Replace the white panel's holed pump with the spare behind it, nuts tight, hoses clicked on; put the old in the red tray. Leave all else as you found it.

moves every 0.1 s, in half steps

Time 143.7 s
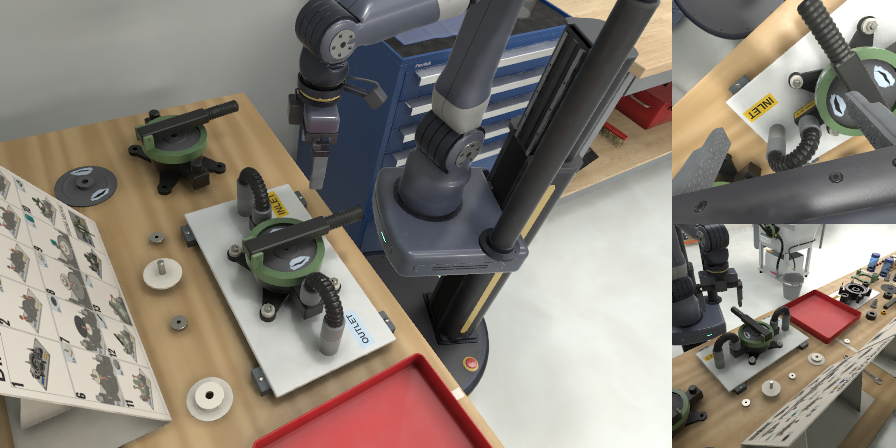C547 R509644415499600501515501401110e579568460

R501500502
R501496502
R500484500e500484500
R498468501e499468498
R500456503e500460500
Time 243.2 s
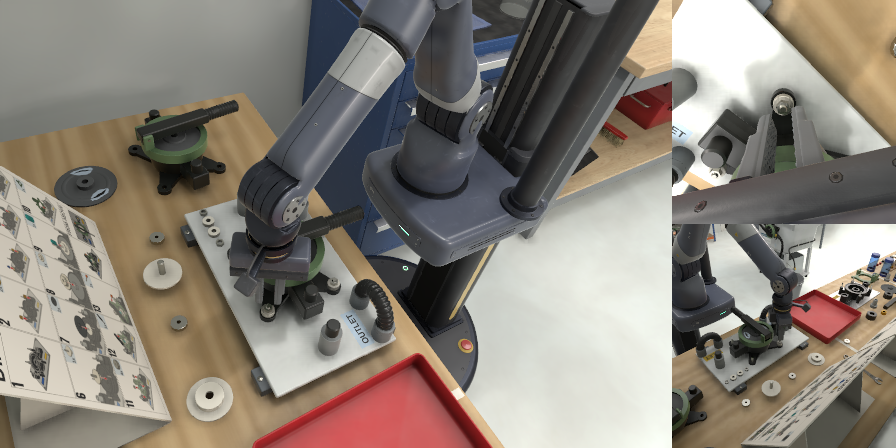C547 R496675365500600500400500500018e538557411

R502532499
R500524500
R500516503
R500510503
R501508502
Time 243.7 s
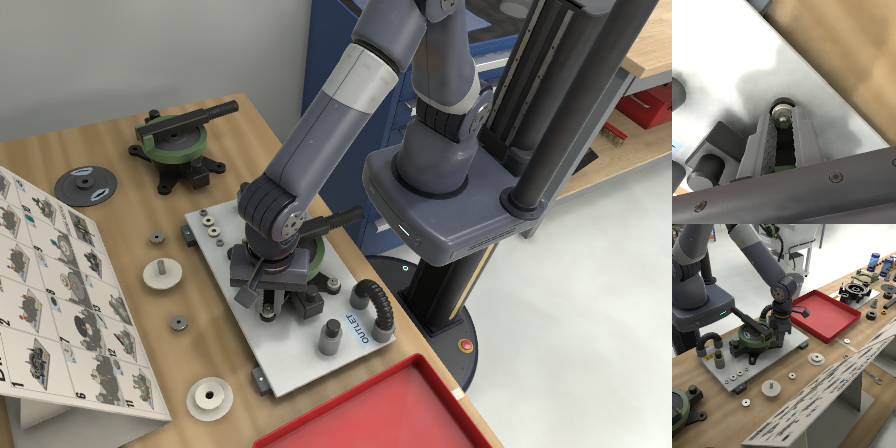C547 R496681364500600500400500500018e535560408

R501504502
hold
hold
R500502503
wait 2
R500498503
R500492503500500500482
hold
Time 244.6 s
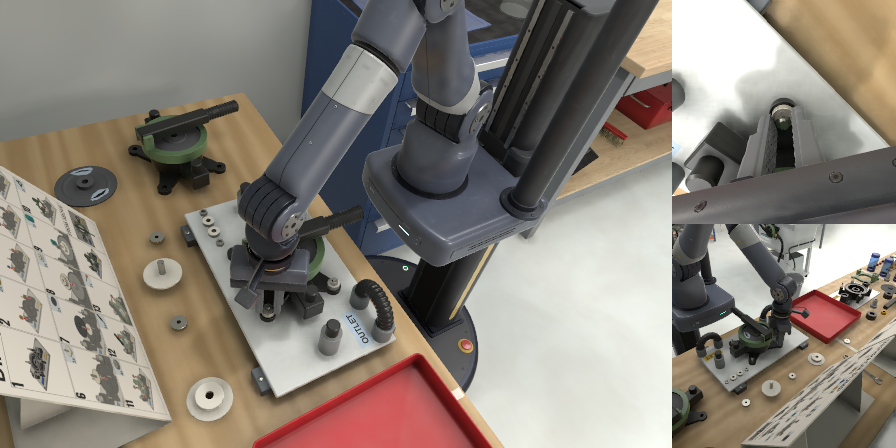C547 R497681365500600500400500500013e535560408

R501494502
hold
R501494502500492500500
R501494502500452500500
R501494502500408500500
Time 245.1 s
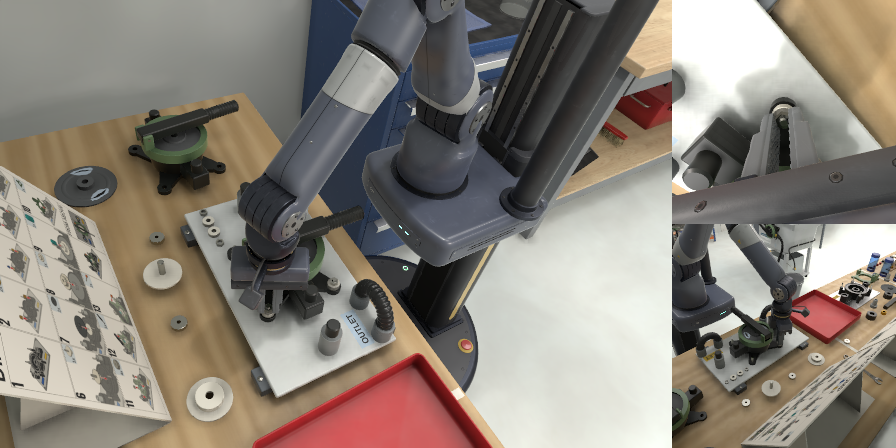C547 R497681365500600500401500485012e535560408

R501494502500386500500
R501494502498384501500
R501494502499384498500
R501494502499386498500
R503494503500384500500
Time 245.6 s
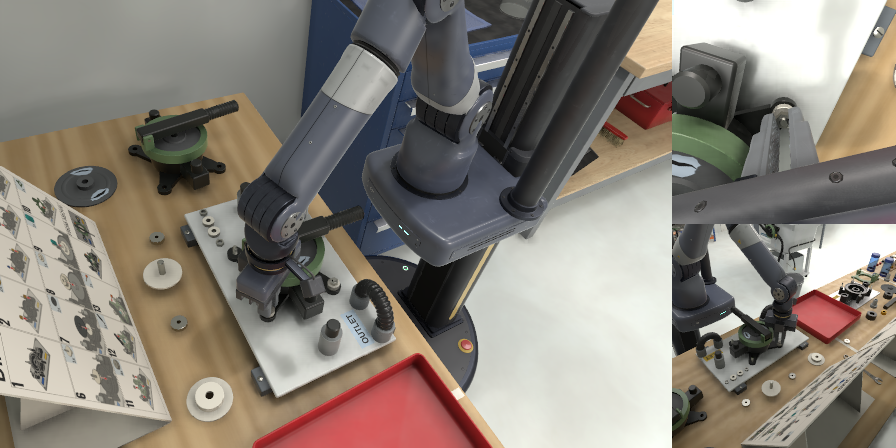C547 R496681364500600500468500405012e535560408

R503494503498384501500
R503494503500386500500
R503494503500384500500
R503494503500382500500
R501494504499384498500
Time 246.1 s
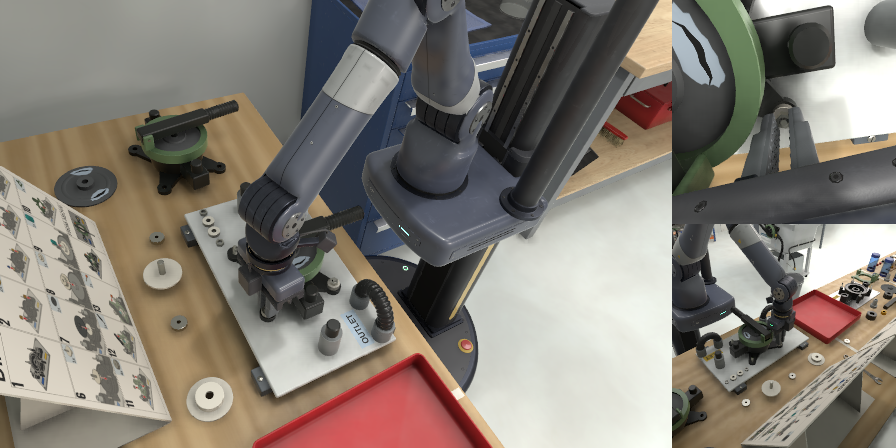C547 R496681364500600500569500428012e536560408

R501494504500384500500
R501494504500382500500
R501494504500382500500
R501494504500386500500
R501494504500384500500
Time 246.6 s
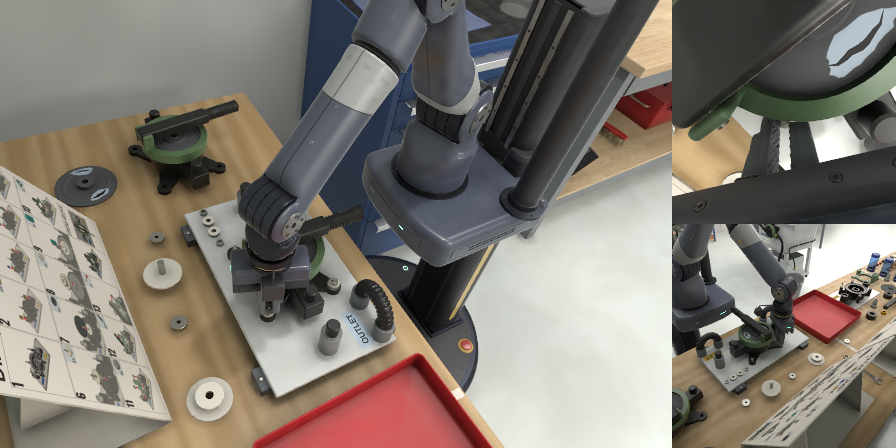C547 R497681364500600500596500529012e535560408

R501494504500384500500
R501494504498386501500
R499496506498384501500
R498496504500384500500
R498496504500384500500
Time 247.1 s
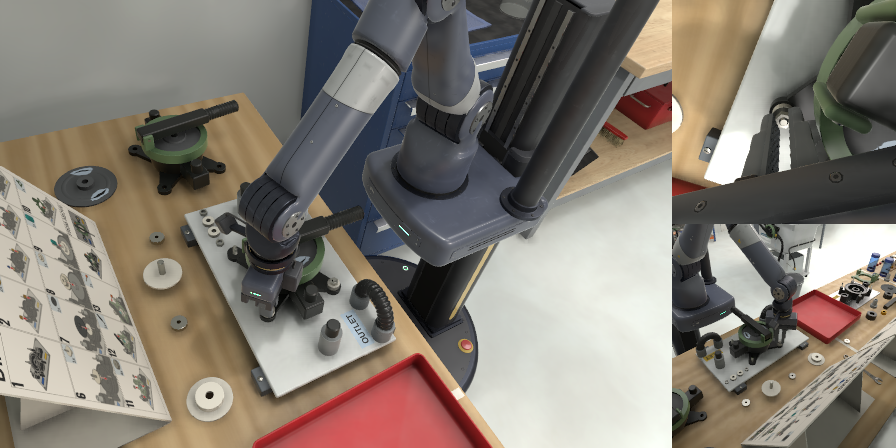C547 R497680364500600500517500598012e535560408

R500496503498384501500
R500496503498392501510
R500496503498432501506
R500496503500484500500
R500498503500544500500
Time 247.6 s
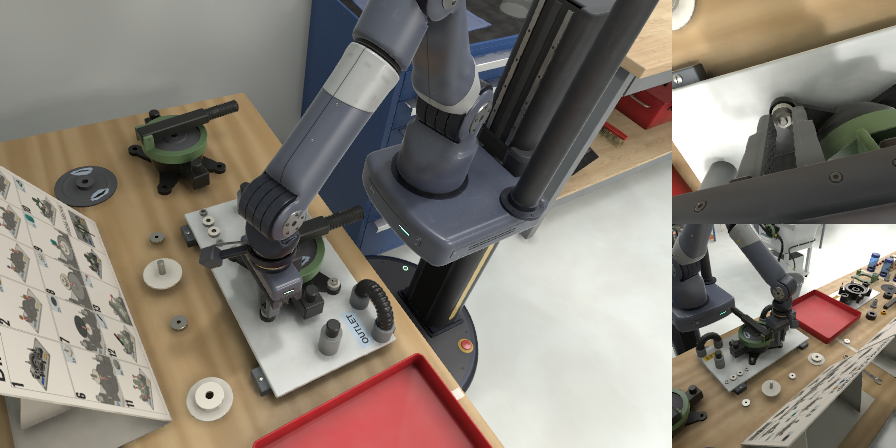C547 R497680365500600500448500586018e536559408

R500500503500592500500
R503500503500614500500
R503500503500616500500
R501498502500616500500
R501498502500616500500
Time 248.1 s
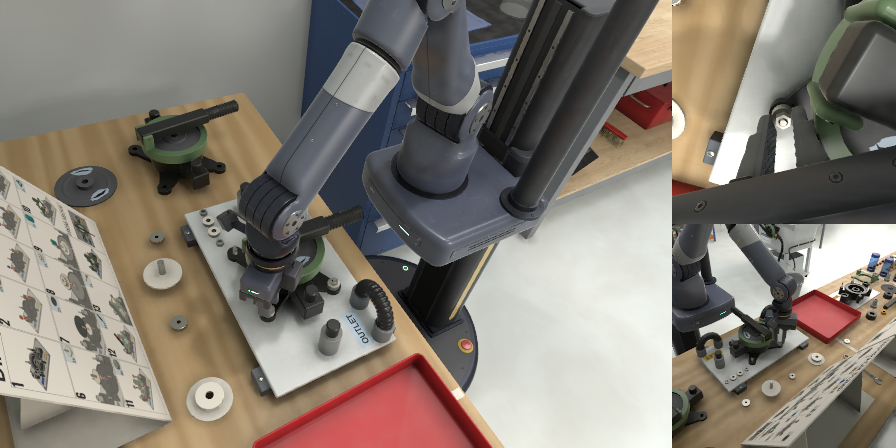C547 R497680365500600500543500590018e536559408

R501498502500616500500
R503500503502614499500
R500498503500614500500
R500498503500616500500
R501498502500616500500
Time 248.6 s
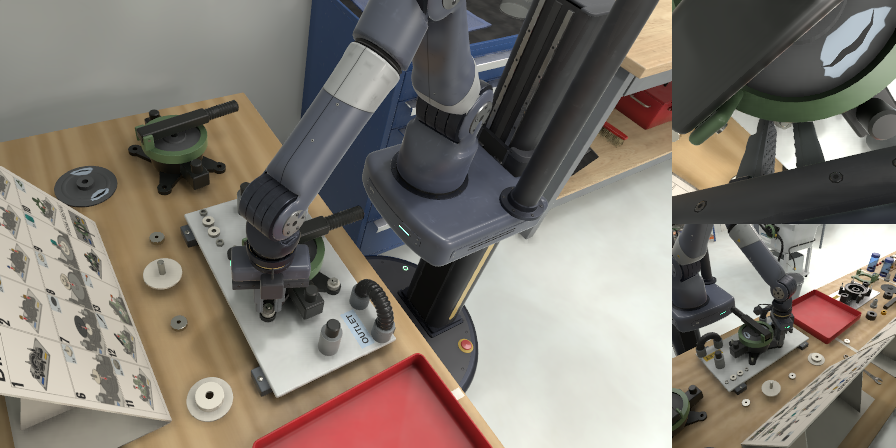C547 R497680365500600500600500503018e536559408

R500500500500614500500
R500500500500616500500
R500498503500614500500
R500498503500616500500
R501498502499616498500
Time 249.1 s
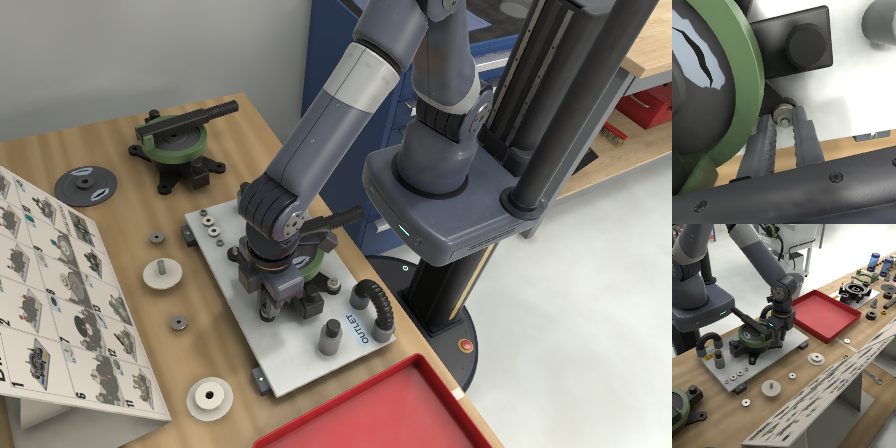C547 R496680365500600500558500419018e536559408

R501500502499614498500
R503500503502614499500
R500498503502616499500
R500498503500614500500
R501500502500614500500
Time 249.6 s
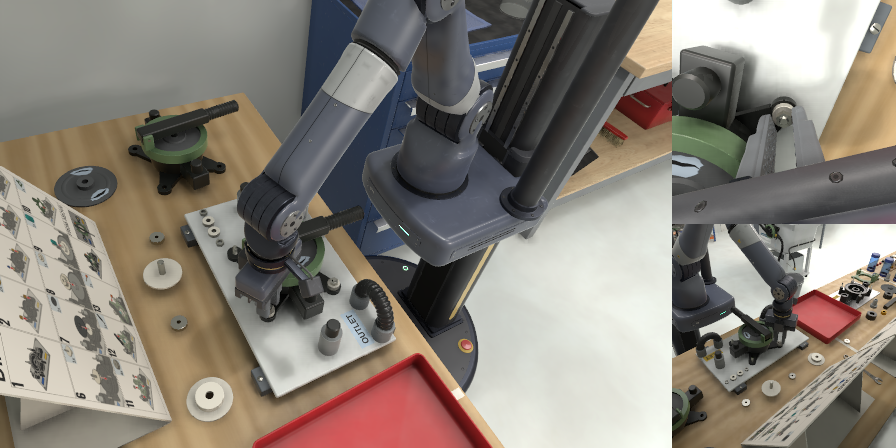C547 R496680364500600500445500416018e535560408

R503500503500616500500
R501498502500616500500
R501498502500606500491
R500498503500566500500
R500498503500524500500
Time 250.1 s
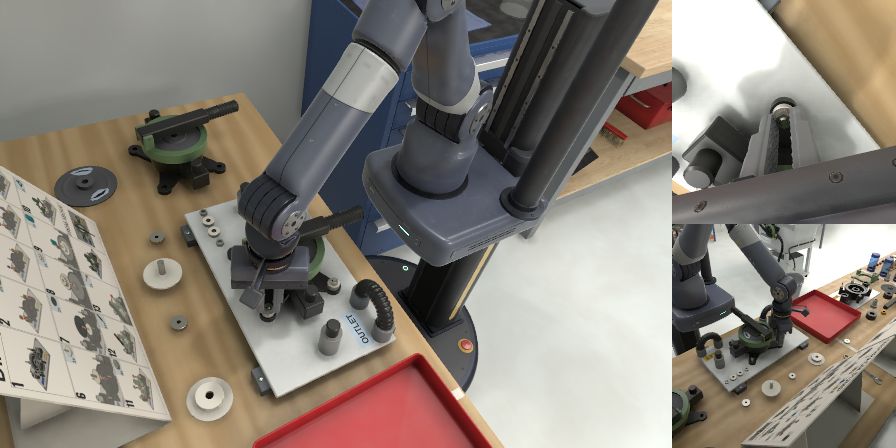C547 R497680365500600500400500492014e535560408

hold
R501498502500490500500
R501498502500450500495
R501498502500408500504
R501498502498388501500
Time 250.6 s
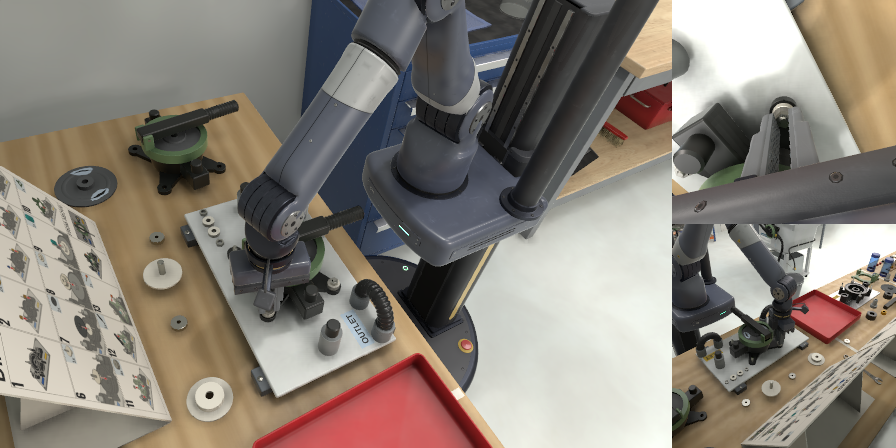C547 R496680365500600500408500461012e535560408

R501498502498386501500
R501498502500386500500
R501498502500384500500
R503498503500386500500
R503498503500384500500
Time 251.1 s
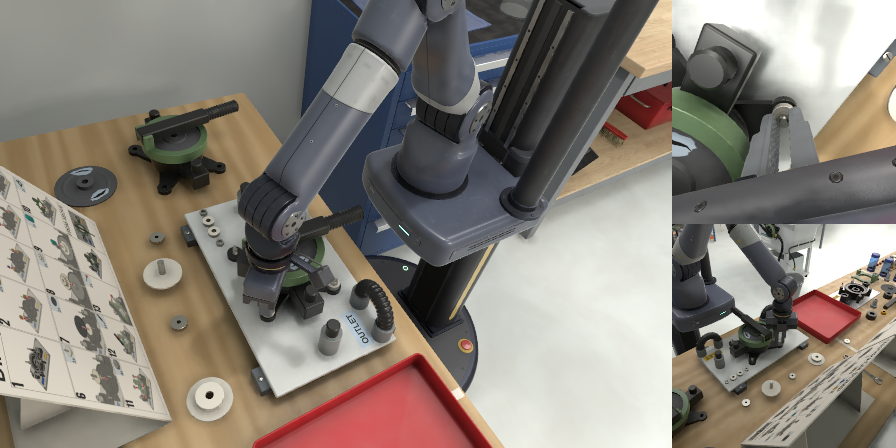C547 R496680364500600500491500400012e536560408

R503498503499382498500
R503498503499384498500
R503498503500386500500
R501498504500386500500
R501498504500386500500
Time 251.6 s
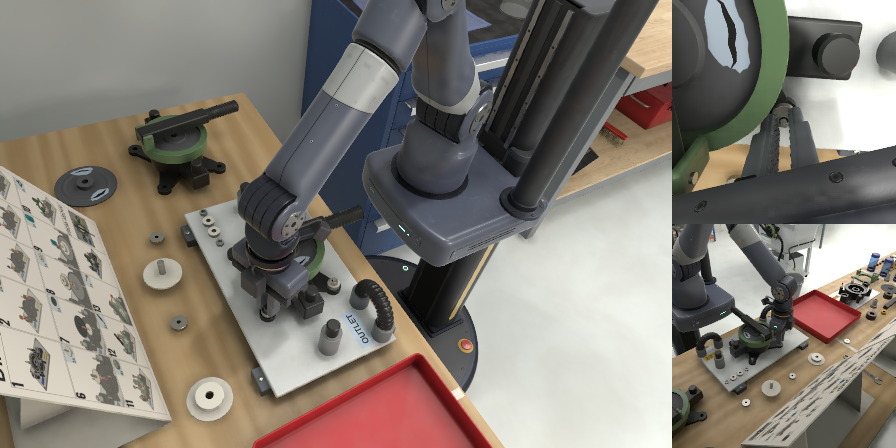C547 R496680364500600500584500446012e535560408

R501498504500384500500
R501498504500384500500
R501498504500384500500
R501498504498386501500
R499498506498384501500
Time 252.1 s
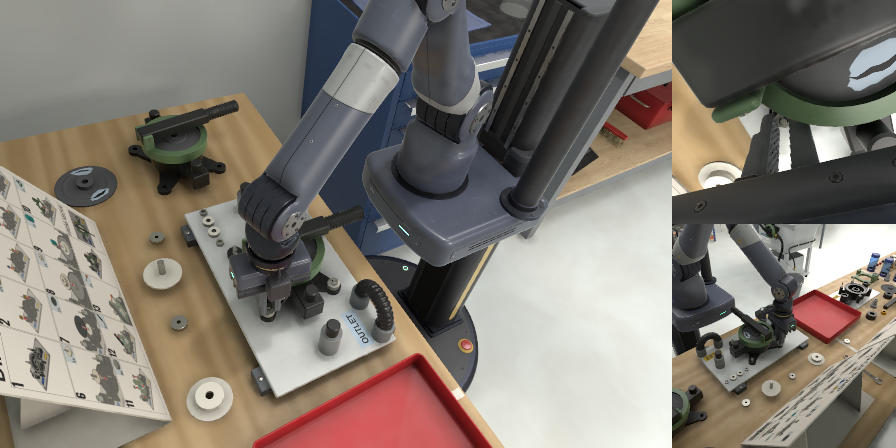C547 R497680364500600500587500550012e536560408

R499498506500384500500
R499498506500384500500
R498498504498384501500
R498498504500386503500
R498498504500386503500
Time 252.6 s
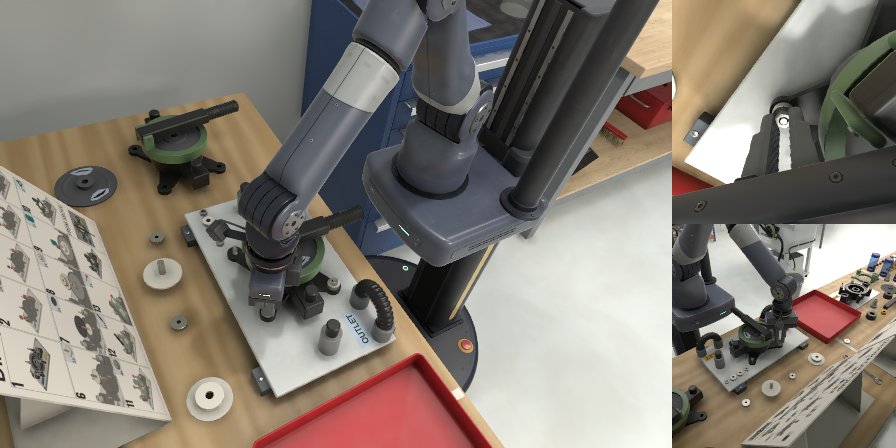C547 R497680364500600500495500600012e536559408

R498498504500394500500
R500498503500434500500
R500498503498476501500
hold
R500498503500500500500
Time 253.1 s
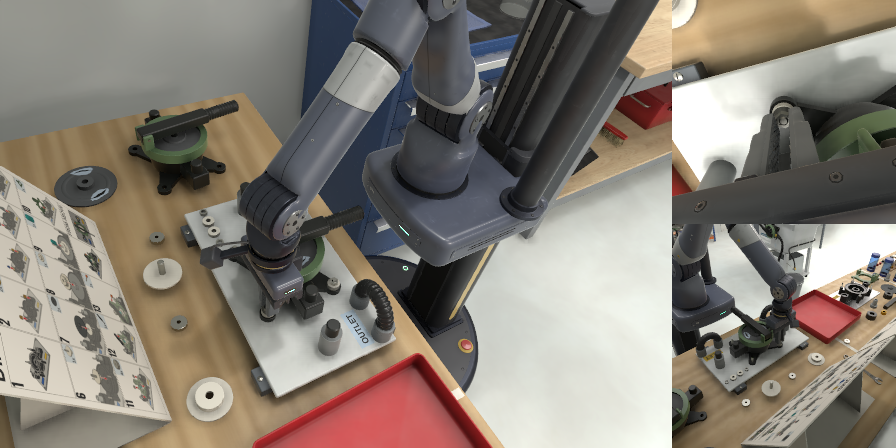C547 R497680365500600500446500584012e536559408

hold
hold
R500498503500500500510
R500498503500500500505
R498500501500508500500
R498500501500550500500
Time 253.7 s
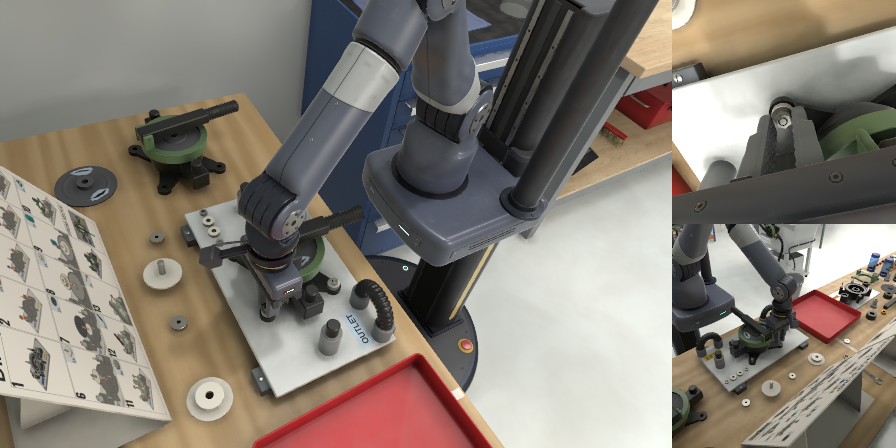C547 R497680365500600500448500586017e535559408

R500498503500592500500
R503498503500610500500
R503500503502616499500
R501500502502614499500
R498498501500614500500
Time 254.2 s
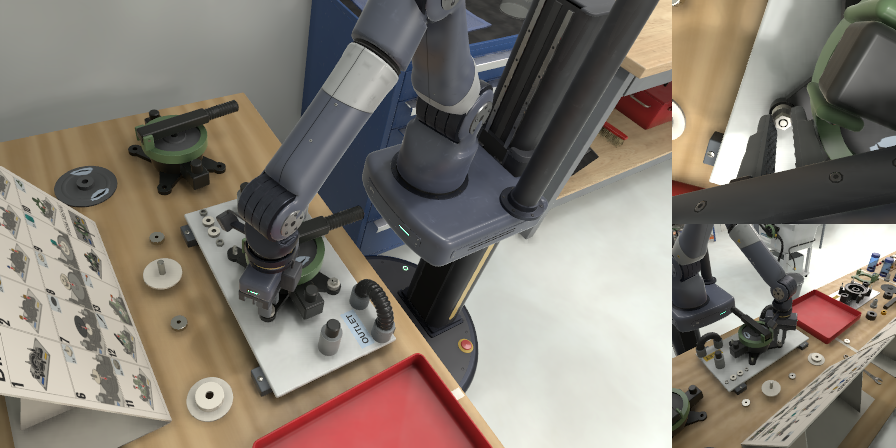C547 R497680365500600500543500590017e535560408

R501498502501614502500
R503498503500614500500
R501500502500616500500
R500500503500616500500
R501498502502614499500
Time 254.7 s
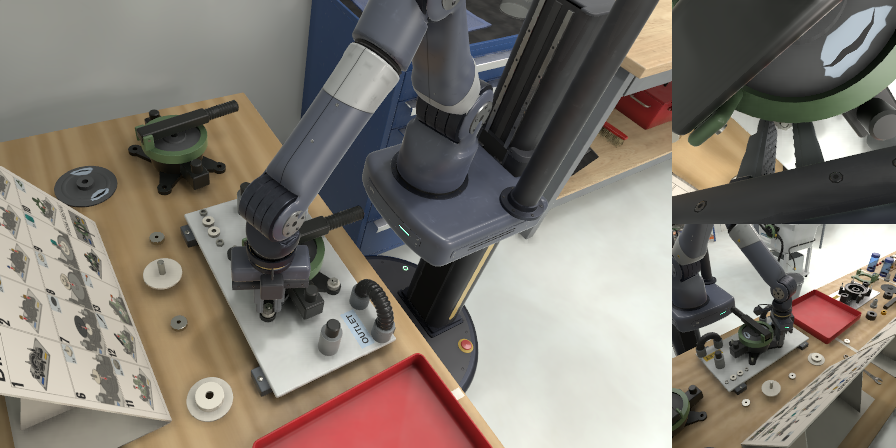C547 R497680365500600500600500503017e536559408

R501498502500614500500
R500500500500614500500
R500498503500614500500
R500498503500616500500
R501498502500616500500
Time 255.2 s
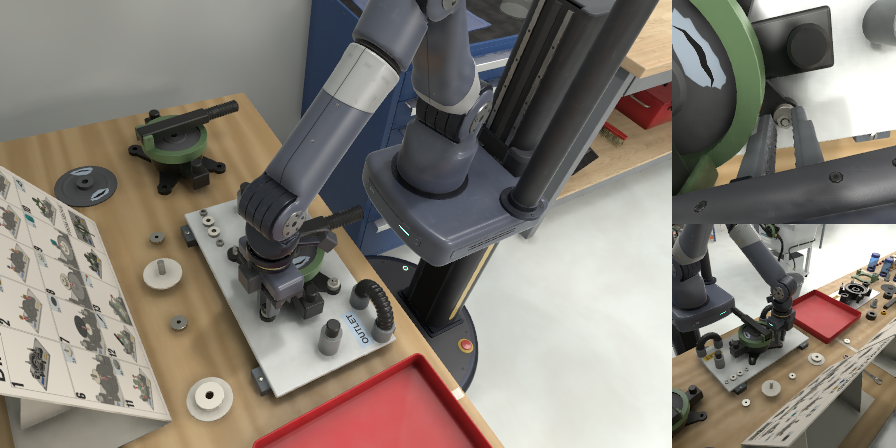C547 R496680365500600500549500413017e536559408

R501500502500616500500
R503500503500616500500
R500498503500614500500
R500498503500616500500
R501500502500616500500
